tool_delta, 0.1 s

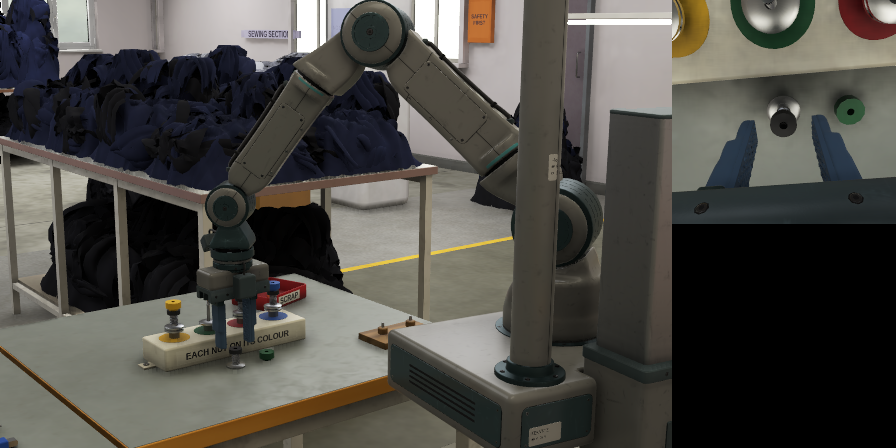R -165 502 1488, 1 100 1, 79 -1 61, 42. Base. Camera 1373, 0 21 98, 100 0 0

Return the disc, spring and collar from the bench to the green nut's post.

R500499524 B500500500
